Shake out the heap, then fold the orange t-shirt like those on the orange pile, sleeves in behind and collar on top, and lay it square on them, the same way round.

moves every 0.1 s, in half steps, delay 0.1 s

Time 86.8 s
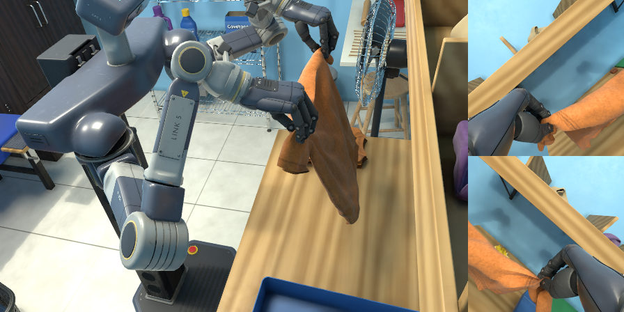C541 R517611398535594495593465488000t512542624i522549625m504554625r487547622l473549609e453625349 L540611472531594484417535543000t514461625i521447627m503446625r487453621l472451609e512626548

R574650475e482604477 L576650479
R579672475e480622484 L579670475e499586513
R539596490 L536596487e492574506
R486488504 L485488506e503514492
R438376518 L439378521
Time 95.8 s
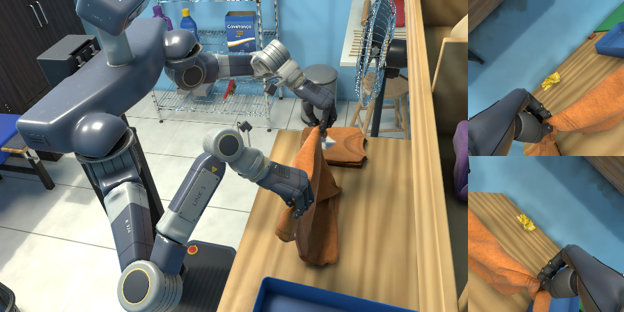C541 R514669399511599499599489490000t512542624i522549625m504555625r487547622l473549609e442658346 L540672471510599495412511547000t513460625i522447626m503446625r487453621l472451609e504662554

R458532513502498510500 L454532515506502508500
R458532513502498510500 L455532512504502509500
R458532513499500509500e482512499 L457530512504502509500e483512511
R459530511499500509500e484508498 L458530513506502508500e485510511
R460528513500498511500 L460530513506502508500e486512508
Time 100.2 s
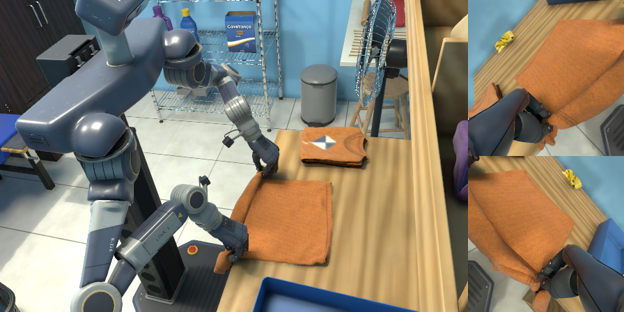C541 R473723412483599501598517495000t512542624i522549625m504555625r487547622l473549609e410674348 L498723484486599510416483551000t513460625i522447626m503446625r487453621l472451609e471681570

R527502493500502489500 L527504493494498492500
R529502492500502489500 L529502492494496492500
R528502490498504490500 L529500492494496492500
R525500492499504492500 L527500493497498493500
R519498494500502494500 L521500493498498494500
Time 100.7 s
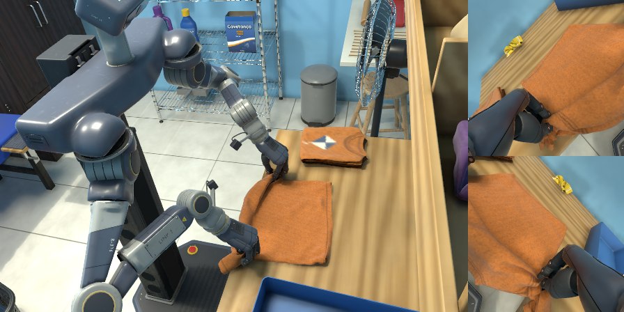C541 R481724410492600500599508492000t512542624i522549625m504555625r487547622l473549609e410676349 L507724481493600504413492549000t513460625i522447626m503446625r487453621l472451609e470682569

R514500496500500496500 L514500496498498494500
R506500500
L500500500
hold
hold
hold
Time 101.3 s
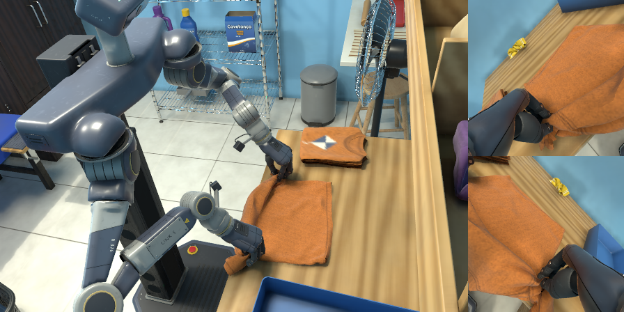C541 R484724409495600500599505491000t512542624i522549625m504555625r487547622l473549609e410676349 L510724480496600503412495548000t513460625i522447626m503446625r487453621l472451609e471683568

hold
Rt508534481i496480489m500490495r500502500l499502501 Lt507463480i497523489m502509495r500499501l500499500
Rt506517492i498494496m500499498r500508500l498509501 Lt504481491i499509495m501500498r499491501l498492501
Rt504492500i499512501m500510500r499517501l498515501 Lt502505499i499491500m501489500r499484501l498485501
Rt504481501i499513500m501513500r500518500l500520500 Lt502516500i499485500m500487500r499481500l500480500
Rt504478501i499519499m500513500r501512500l501512500 Lt502519501i499484499m500487501r501486500l501485499
Ri499513499m500507500r501509499l501507499 Lt501516501r501491499
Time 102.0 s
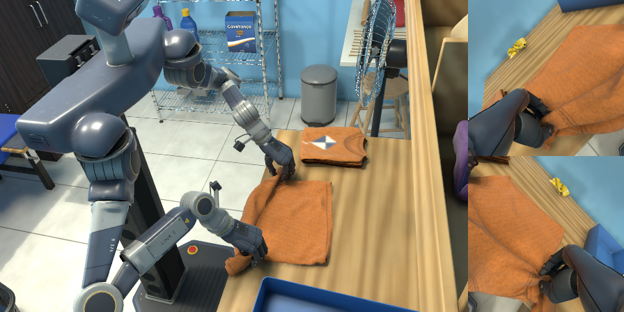C541 R484724409495600500599505491015t515533624i521560626m504565625r487564622l471566610e410676349 L510724480496600503412495548017t515468624i521437626m504435625r486436622l471434610e471683568

Rt500495500i500507500l501504499 Lt500505500i500496499m500497500l501496499
hold
Ri500499500 Lt500498500i500501500m500501500
Rt500501500i500499500 Li500501500
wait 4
R499496498 L498494501
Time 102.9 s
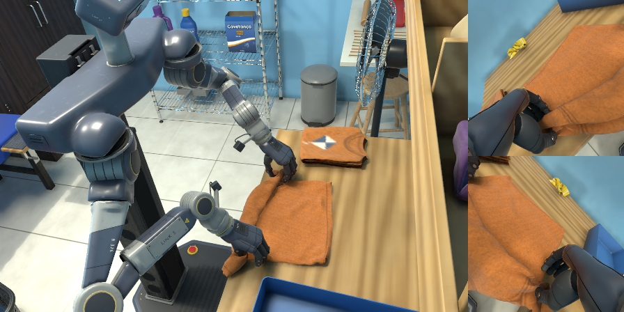C541 R484724409495600500599505491031t515524624i521569625m504570625r488570622l472572609e410676349 L510724480496600503412495548030t515476624i521431625m504430626r487430621l472428609e471683568

R498486496 L499486503500502500500
R496476495e505484491 L500476504
R498468494500498500500 L502468504498502501500
R500466496 L504466505
R500466496500496500500 L507466506500504500500
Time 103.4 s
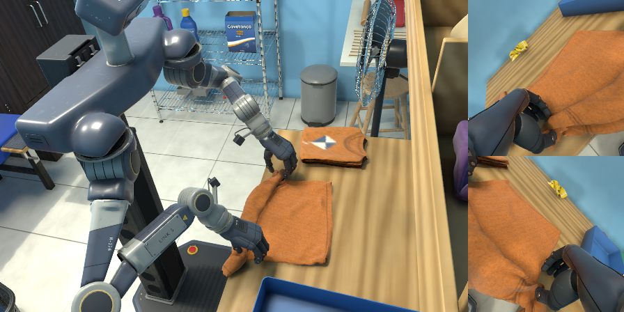C541 R484718407495600500600505492031t515524624i521569625m504570625r488570622l472572609e411674348 L510718481495600502413495549030t515476624i521431625m504430626r487430621l472428609e472682568

R503468497499492498500 L508468503499508498500e515480509
R509468496500488496500 L510470504497512499500e513474514
R514470496500484496500 L515470505497516497500
R518472492501484497500 L520470502498516496500
R522474491501484497500 L522474501498514496500
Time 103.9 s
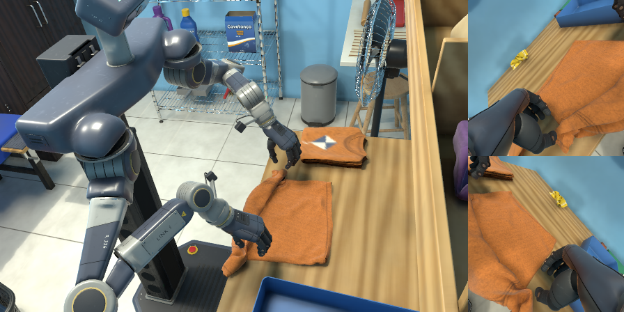C541 R487710406497600500600503503031t515524624i521569625m504570625r488570622l472572609e412668345 L514710482497600501419497558030t515476624i521431625m504430626r487430621l472428609e475676571

R524478490500486496500 L520480502497514497500
R520484491500490496500 L518484501497512497500
R516488496499492498500 L513488501499508498500
R510492498 L506492500499504498500
L503496501
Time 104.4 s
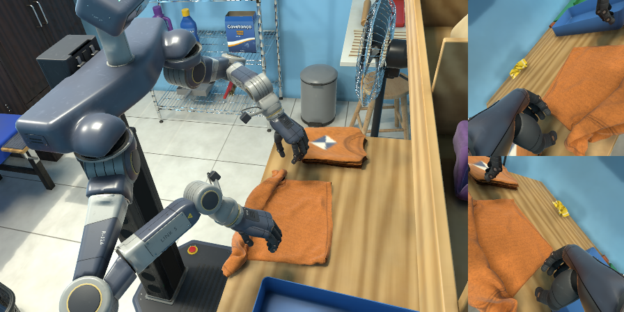C541 R493705404499600500599501513031t515524624i521569625m504570625r488570622l472572609e413663343 L519705482499600500425499566030t515476624i521431625m504430626r487430621l472428609e477671573

R499498498501500497500
L498498501
R496500502500500500500
R503500501500496500500t500498500i500502500m500502500r500502500l500502500 L502500499500504500500t500502500i500498500m500498500r500498500l500498500
R513500501500490500500 L511500495500510500500
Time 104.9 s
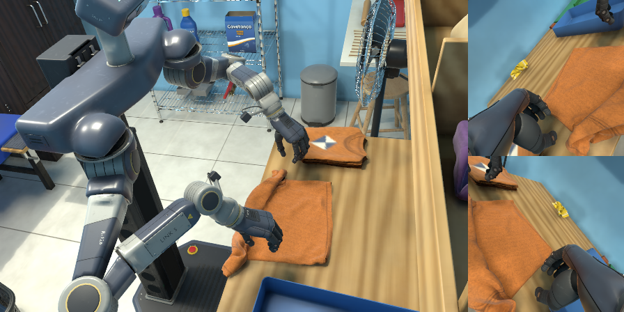C541 R493705404500600500599500514031t515524624i521569625m504570625r488570622l472572609e413663343 L520705482500600500426500567030t515476624i521431625m504430626r487430621l472428609e477671573

R524500501500482500500i500502500 L518500490500516500500
R532500499500474500500 L524500485500522500500
R539500499500470500500e532470493 L528500484500528500500
R539500501500470500500 L531500485500528500500
R539500501500470500500 L531500485500528500500
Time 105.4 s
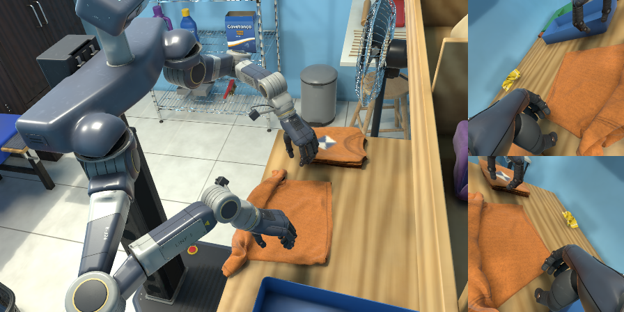C541 R502705404499600500594501535035t515522624i521572625m504572625r488572622l472574609e419658341 L526705479499600500441499581034t515478624i521429625m504429626r487428621l472426609e482668572

R538500502500470500500 L528500484500528500500
R538500502499470498500 L526500485499528498500e529486486
R538502503501470497500 L526502485497528499500e530488483
R538502503502470499500 L526502485498528501500
R538502503500470500500 L526502485500528500500
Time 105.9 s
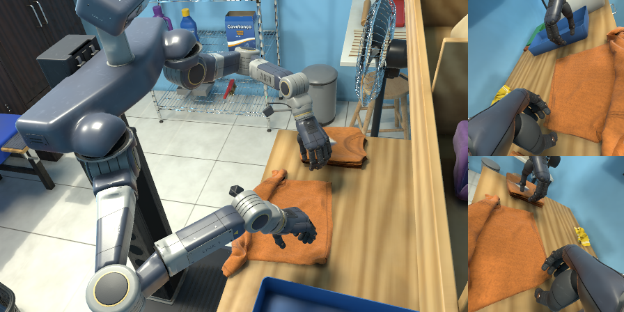C541 R513706404500600500580500561035t515522624i521572625m504572625r488572622l472574609e429655342 L535706474499600500465500594034t515478624i521429625m504429626r487428621l472426609e491664568

R536506504500470500500 L524504485499526498500
R535510505500468500500e544508516 L524508485499526498500
R535516505499468498500e547506519 L522516484500524500500
R535524505499470498500 L522526484500524500500
R532528504500472500500 L520530485500522500500
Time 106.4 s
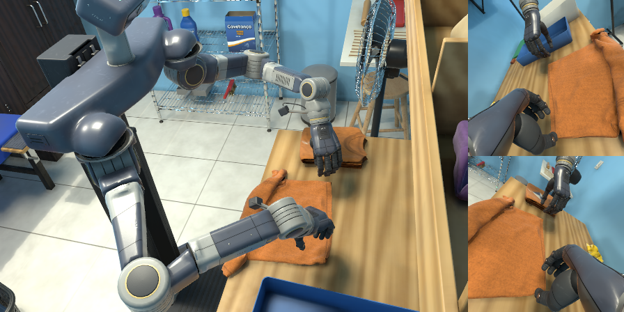C541 R524709405500600500558501582035t515522624i521572625m504572625r488572622l472574609e442657346 L542709469499600500489500599034t515478624i521429625m504429626r487428621l472426609e499664561

R528528505500474500500 L516528487500520500500
R522526506499478498500 L512524488499516498500
R514518503499484498500 L508518492499512498500
R510510502500492500500 L503512497500508500500
R503504501500496500500
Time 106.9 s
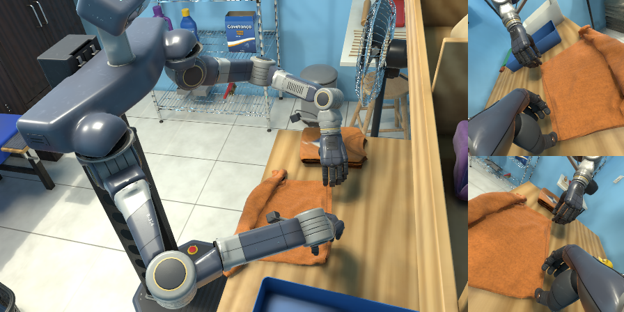C541 R531716406500600500540500592035t515522624i521572625m504572625r488572622l472574609e452661352 L546716466500600500505500600034t515478624i521429625m504429626r487428621l472426609e503667553

hold
hold
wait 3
R499498498
hold
hold
